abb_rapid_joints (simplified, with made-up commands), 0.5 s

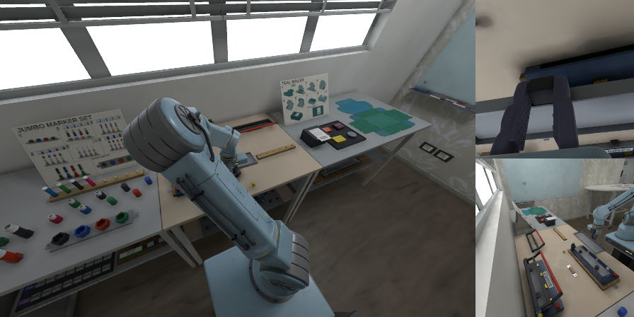R joints -50 37 -65 127 -117 -54 149, 447 4 110, 1 -1 -100, 4 100 -1, 22. Torso joints 530. Head -23 46. Camera 14 152 669, 64 -28 -72, -40 -92 0
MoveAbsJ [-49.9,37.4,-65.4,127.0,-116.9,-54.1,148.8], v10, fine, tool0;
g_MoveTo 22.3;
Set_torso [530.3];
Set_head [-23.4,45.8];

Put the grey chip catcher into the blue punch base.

MoveAbsJ [-68.5,36.2,-64.8,135.6,-113.8,-47.3,156.8], v300, fine, tool0;
g_MoveTo 12.6;
Set_head [-23.4,45.9];
